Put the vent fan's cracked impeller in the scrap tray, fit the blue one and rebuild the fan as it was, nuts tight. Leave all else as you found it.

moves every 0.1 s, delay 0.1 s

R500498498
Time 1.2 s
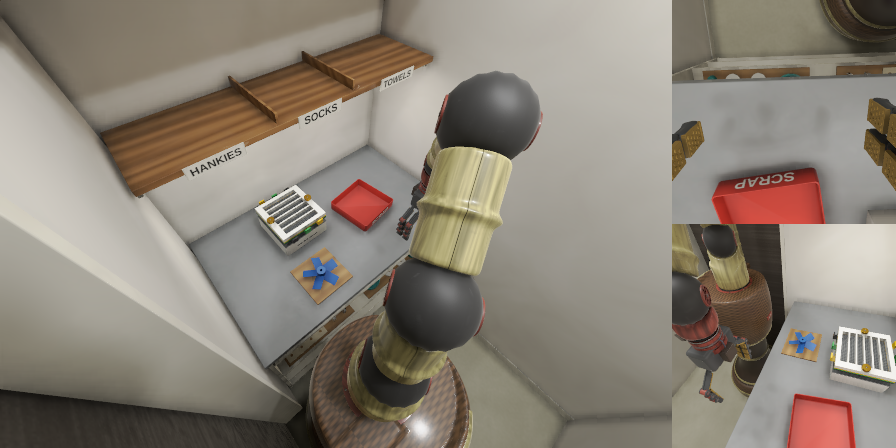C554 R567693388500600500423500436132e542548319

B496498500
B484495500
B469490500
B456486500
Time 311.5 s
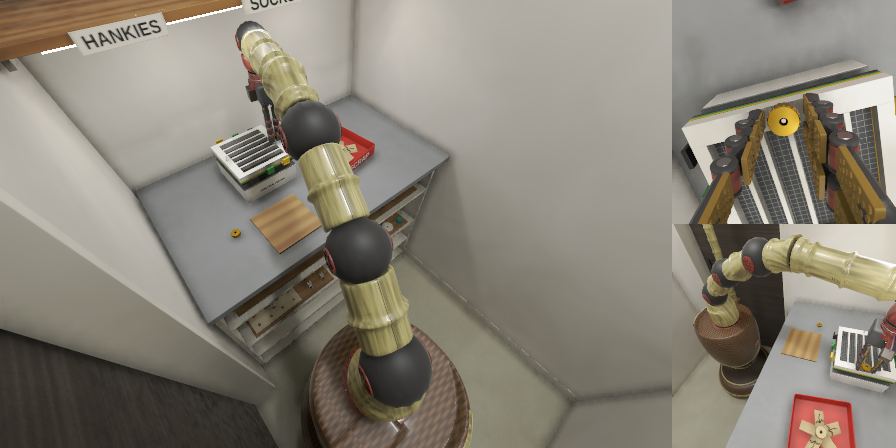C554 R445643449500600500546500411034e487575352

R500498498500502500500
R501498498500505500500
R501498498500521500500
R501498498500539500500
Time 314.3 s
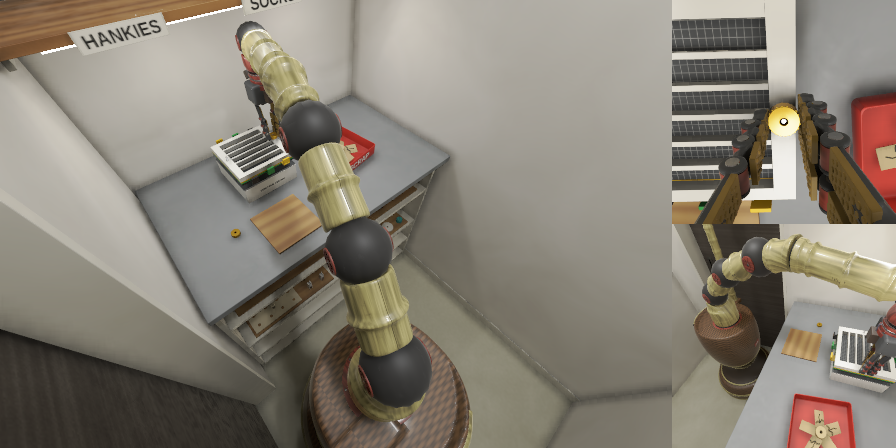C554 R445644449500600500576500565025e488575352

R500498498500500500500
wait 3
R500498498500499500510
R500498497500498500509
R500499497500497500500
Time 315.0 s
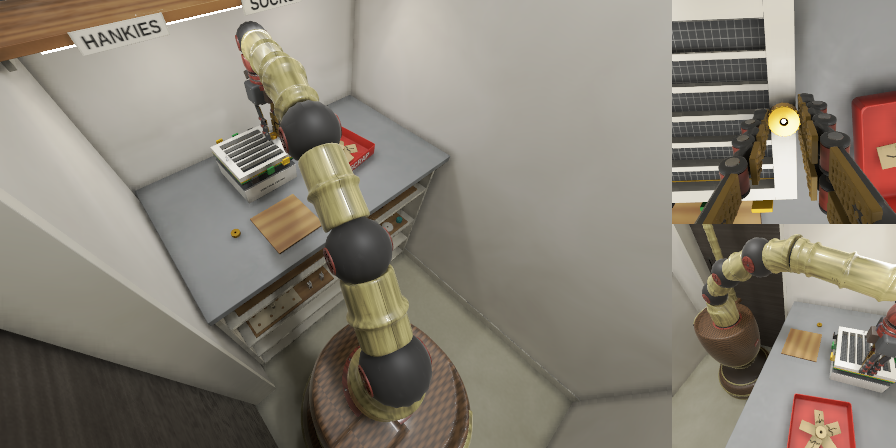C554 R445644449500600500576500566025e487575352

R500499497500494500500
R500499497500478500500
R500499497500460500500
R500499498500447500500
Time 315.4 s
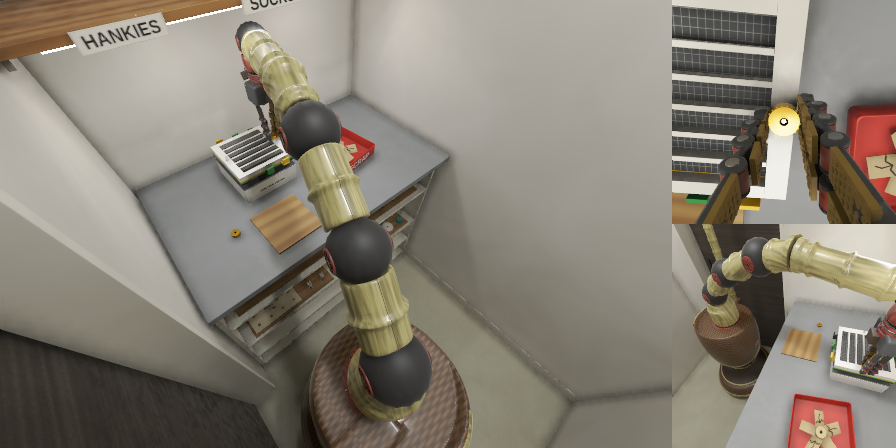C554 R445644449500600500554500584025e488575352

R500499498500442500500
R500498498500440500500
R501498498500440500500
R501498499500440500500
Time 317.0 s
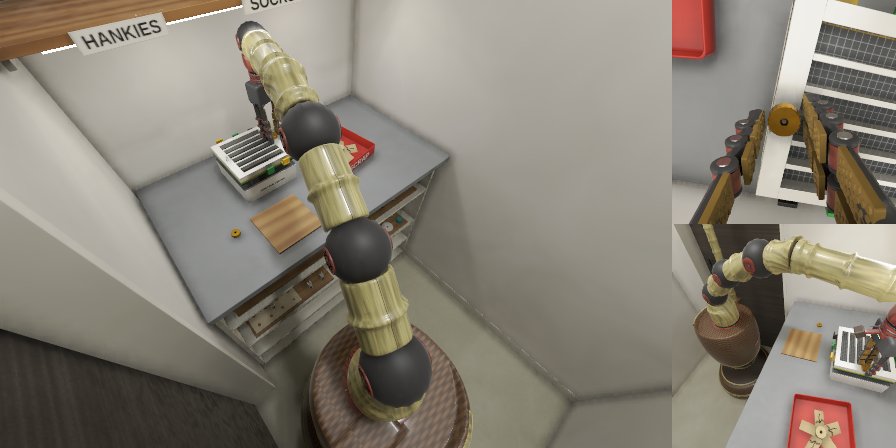C554 R445644449500600500460500408034e487576353

R500498498501441500500
R500498498500443500500
R500499498500449499500
R500499498500468500500
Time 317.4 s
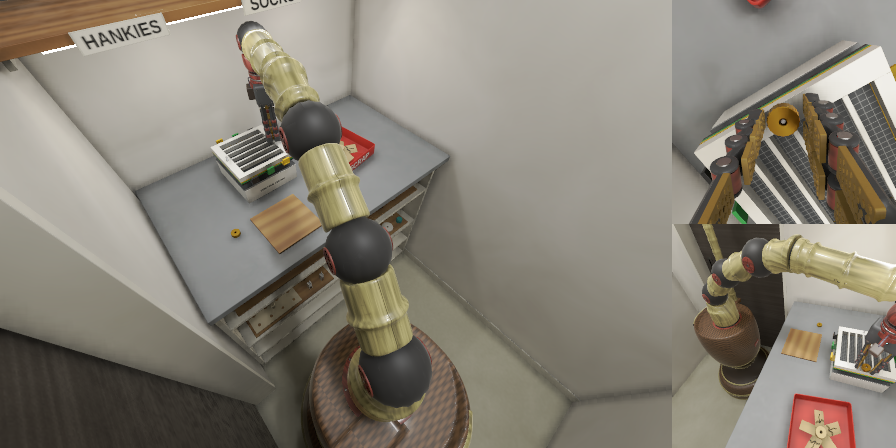C554 R445644449500600500537500407034e487576353

R500497498500487500500
hold
hold
hold
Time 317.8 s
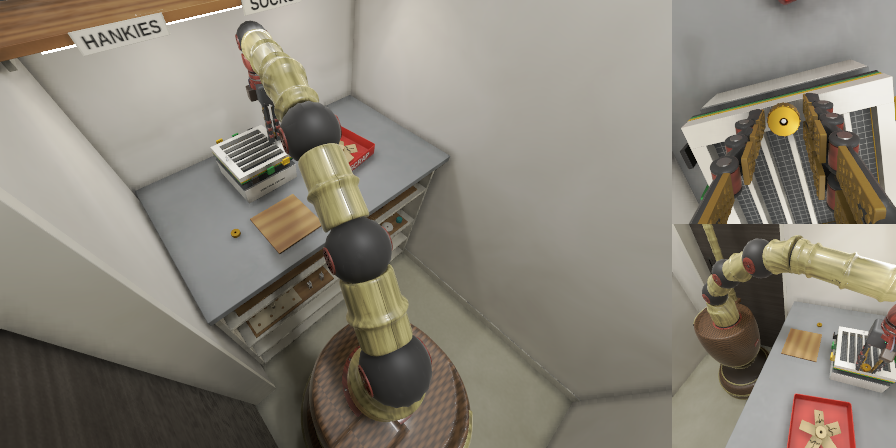C554 R445644449500600500547500412034e487576353

R501499498501500500482
R501499498501501500500
hold
hold
R500498498500502500500
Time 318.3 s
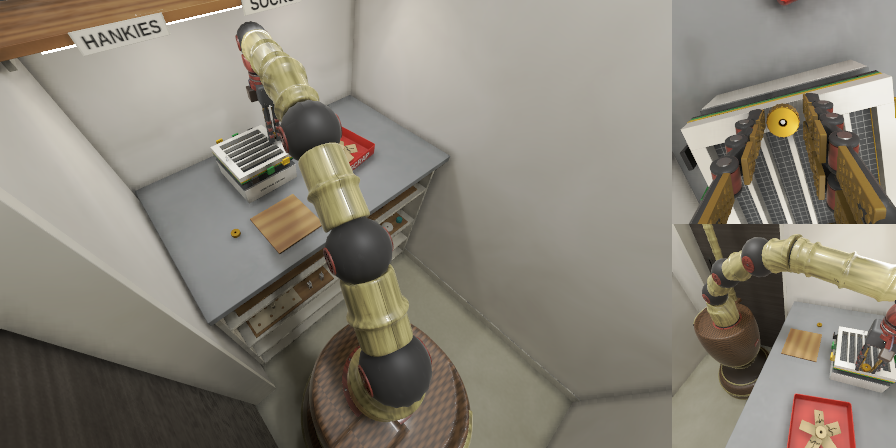C554 R445644449500600500546500411033e487575352

R500498498500506500500
R501498497500522500500
R501498497500539500500
R501498497500552500500
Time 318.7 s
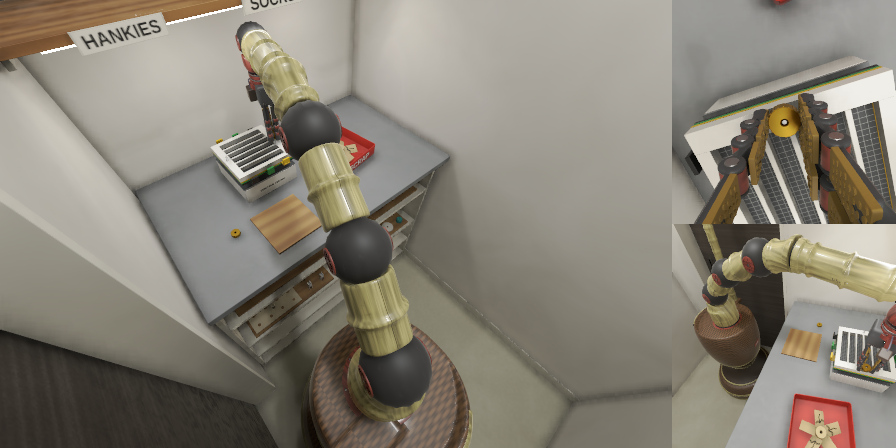C554 R445644449500600500528500404026e488575352

R501498498500558501500
R501498498500560501500
R501498498500561501500
R501498497500560500500
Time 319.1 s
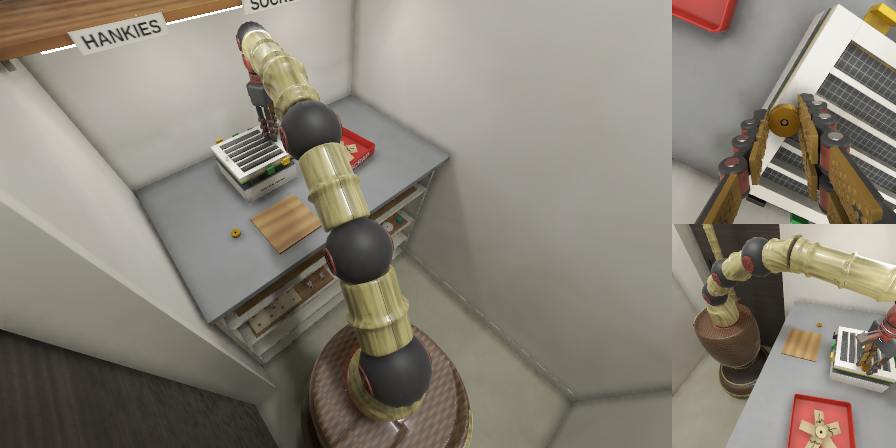C554 R445644449500600501461500408025e488575352

R501498497500560500500
R501498497500560500500
R501498498500560501500
R501498498500559501500
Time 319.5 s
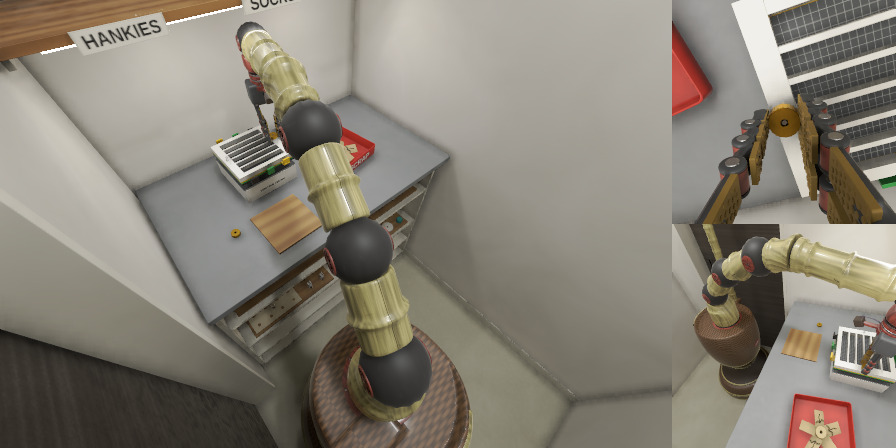C554 R445644449500600501403500477025e488575352

R501498498500559501500
R501498498500560501500
R501498498500560501500
R501498498500560501500
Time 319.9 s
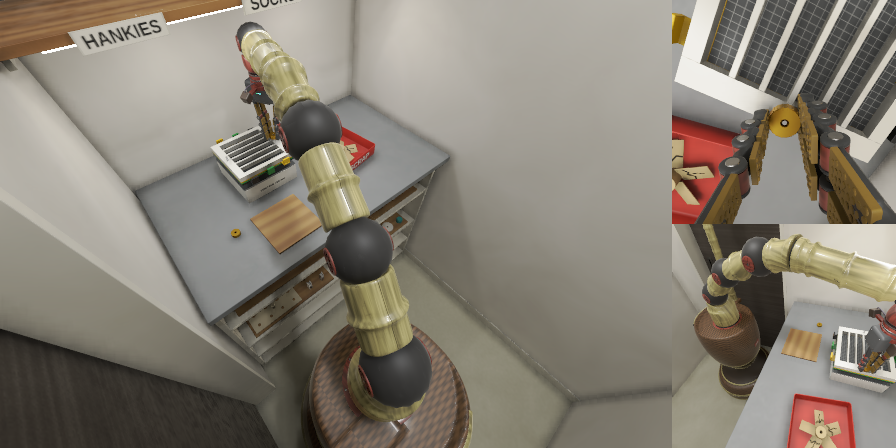C554 R445644449500600501412500547025e488575352

R501498498500560501500
R501498498500560501500
R501498498500560501500
R501498497500560500500
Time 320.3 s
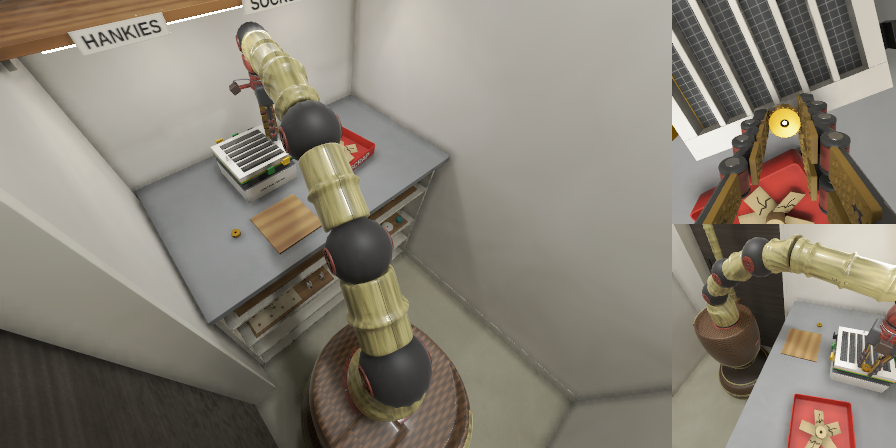C554 R445644449500600500486500599025e488575352

R501498497500559500500
R501498497500556500500
R501498497500551500500
R501498497500533500500
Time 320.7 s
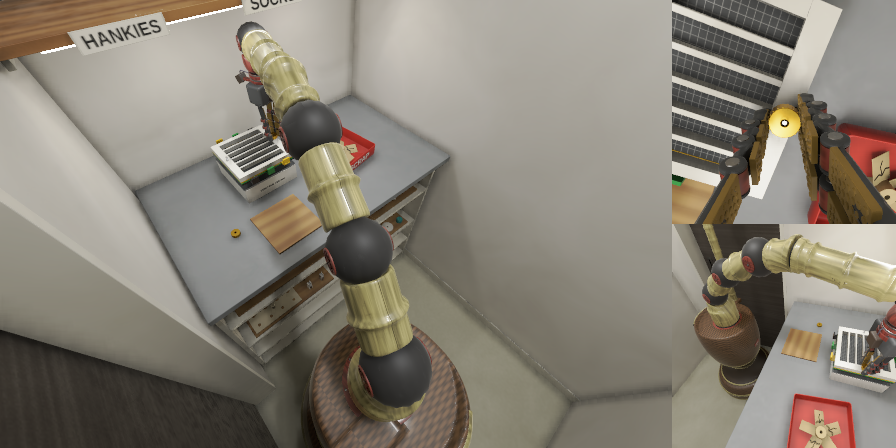C554 R445644449500600500561500579025e488575352

hold
hold
hold
R500498498500500500500
hold
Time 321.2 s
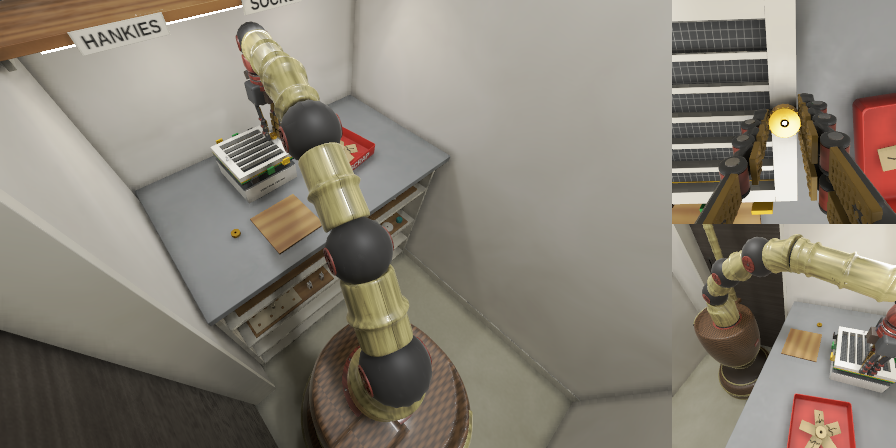C554 R445644449500600500576500565025e488575352

hold
hold
R500498498500500500515
hold
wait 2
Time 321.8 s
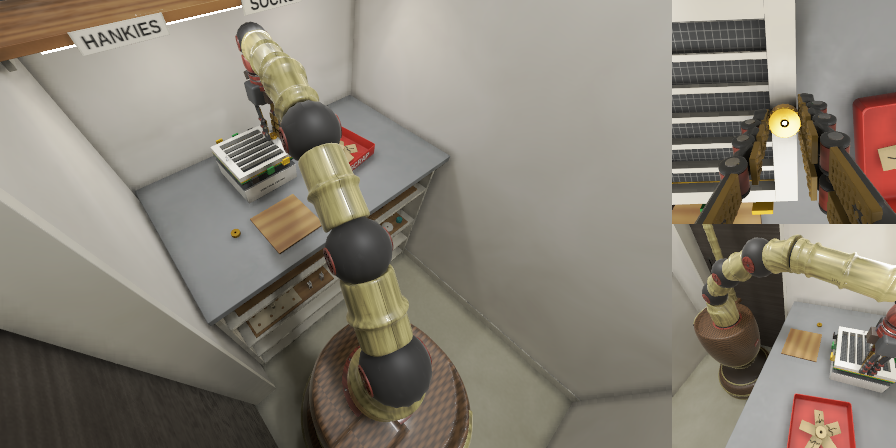C554 R445644449500600500576500565025e487575352

hold
hold
hold
hold
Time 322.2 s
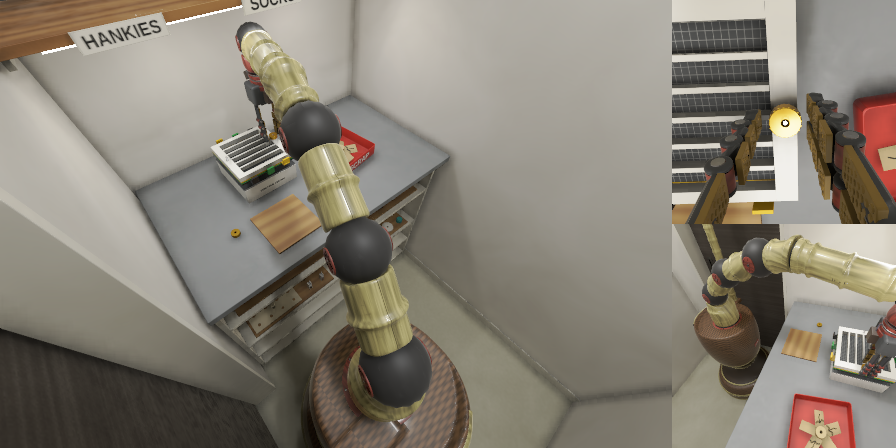C554 R445644449500600500576500565040e487575352

R501495497
R501486497500499500500
R500480493500495500500
R498482486500486500500
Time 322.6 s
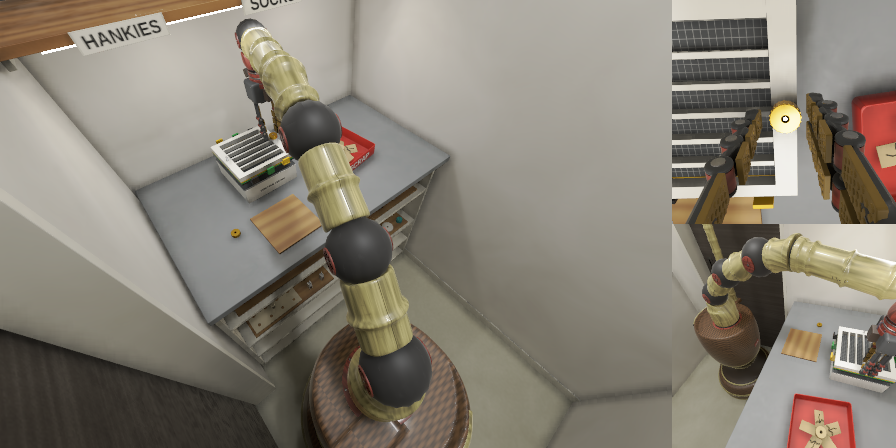C554 R445640449500600500574500567040e488574352

R495490476500476500500
R491496467501465500500
R489499460501457499500
R488501456500453499500
